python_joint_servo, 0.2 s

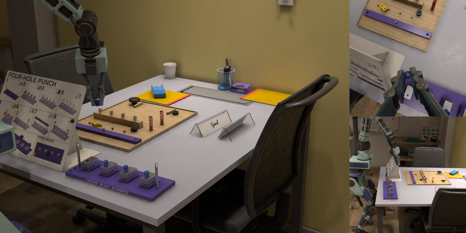R joints 43 8 9 125 24 44 87, 397 -148 231, 24 20 -95, 67 -74 1, 14. Torso joints 338. Base. Camera -712 -1403 762, 72 60 -34, 63 -78 -2
arm.servo_j([0.746, 0.144, 0.160, 2.189, 0.412, 0.760, 1.525])
arm.gripper.move(0.014)
torso.move(0.338)
base.move(0.000, 0.000, 0.000)

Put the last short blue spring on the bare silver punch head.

arm.servo_j([0.839, 0.067, 0.090, 2.243, 0.401, 0.863, 1.342])
arm.gripper.move(0.007)
